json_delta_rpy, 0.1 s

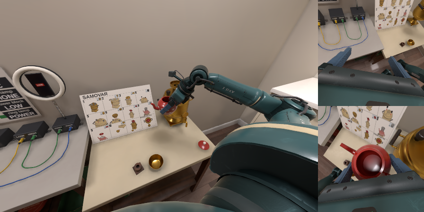R 445 -319 261, 47 32 -82, 54 -84 -2, 99. L 389 352 316, 53 -48 -70, -67 -74 0, 110. Base. Camera 103 -48 571, 68 -44 -58, -55 -84 0

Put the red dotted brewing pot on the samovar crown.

{"right": {"position": {"x": -1.2, "y": -14.3, "z": 17.2}, "grip": 0.85}}
